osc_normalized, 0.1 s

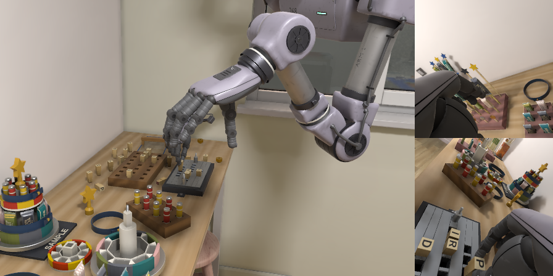R 272 -405 67, 3 5 -100, 78 62 6, 4, tips 14 33 124, 22 59 125, 5 45 63, -12 42 56, -28 40 52. L 439 260 394, 17 0 -99, -99 0 -17, 96, tips 15 12 123, 26 -105 124, 5 -106 125, -16 -106 122, -40 -102 103. Base. Camera 663 859 620, -34 -88 -33, -94 35 5

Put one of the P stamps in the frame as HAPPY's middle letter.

[0.001, 0.000, -0.016, 0.000, 0.000, 0.000, 1.00, 0.000, 0.000, 0.000, 0.000, 0.000, 0.000, 0.000, 0.000, 0.000, 0.000, 0.000, 0.000, 0.000, 0.000, 0.000, 0.000, 0.000, 0.000, 0.000, 0.000, 0.000, -1.00, 0.000, 0.000, 0.000, 0.000, 0.000, 0.000, 0.000, 0.000, 0.000, 0.000, 0.000, 0.000, 0.000, 0.000, 0.000, 0.000, 0.000, 0.000]
